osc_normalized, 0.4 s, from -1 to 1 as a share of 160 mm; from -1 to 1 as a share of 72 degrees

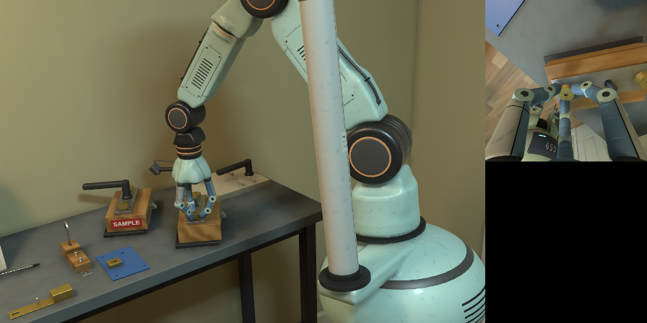R 403 138 80, 0 1 -100, 12 -99 -1, 19, tips 0 -17 146, 15 9 145, -16 6 145. Base. Camera -555 888 654, 68 -65 -35, -71 -70 -6

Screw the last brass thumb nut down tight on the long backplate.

[0.006, 0.002, -0.005, 0.001, 0.000, -0.029, 0.95, 0.000, 0.000, 0.000, 0.007, -0.010, -0.005, 0.011, 0.024, 0.007, 0.000, 0.000, 0.000]
